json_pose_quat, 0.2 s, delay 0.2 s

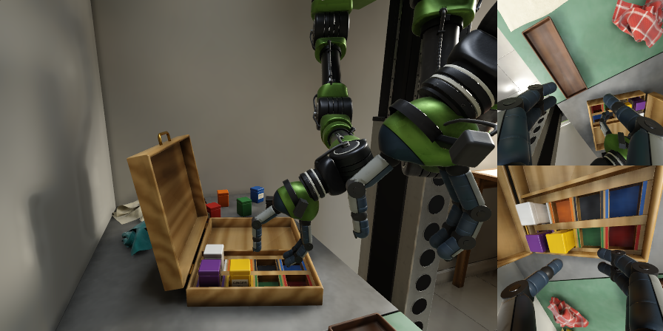R 466 260 111, 36 -10 -93, -90 24 -37, 51, tips 0 -35 145, 12 33 146, -12 34 146. L 396 491 254, 8 -5 -100, 86 -49 9, 69, tips 0 43 145, 12 -42 146, -12 -43 146. Base. Camera 639 715 399, -25 -94 -22, -97 26 0
{"right": {"position": [0.466, 0.260, 0.111], "rotation": [0.114, -0.598, 0.779, -0.151], "gripper": 0.051, "thumb": [0.000, -0.035, 0.145], "index": [0.012, 0.033, 0.146], "middle": [-0.012, 0.034, 0.146]}, "left": {"position": [0.396, 0.491, 0.254], "rotation": [0.041, 0.864, 0.501, 0.023], "gripper": 0.069, "thumb": [0.000, 0.043, 0.145], "index": [0.012, -0.042, 0.146], "middle": [-0.012, -0.043, 0.146]}, "base": [0.000, 0.000, 0.000]}

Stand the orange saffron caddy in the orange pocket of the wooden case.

{"right": {"position": [0.454, 0.163, 0.127], "rotation": [0.082, -0.538, 0.829, -0.130], "gripper": 0.061, "thumb": [0.000, -0.040, 0.145], "index": [0.012, 0.039, 0.146], "middle": [-0.012, 0.039, 0.146]}, "left": {"position": [0.396, 0.489, 0.255], "rotation": [0.040, 0.864, 0.501, 0.023], "thumb": [0.000, 0.044, 0.145]}}
